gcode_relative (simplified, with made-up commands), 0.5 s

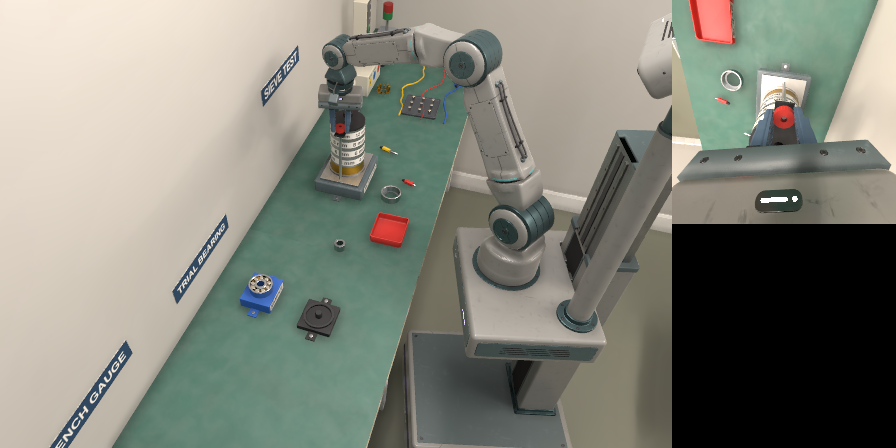R 491 -331 1037, 0 -1 -100, 100 -5 0, 26. Base. Camera 430 909 1927, 4 -70 -71, -100 -5 -1

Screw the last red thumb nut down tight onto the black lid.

G91 G1 X0.2 Y0.0 Z-0.3 A0.2 B-0.2 C-61.2 S0.3
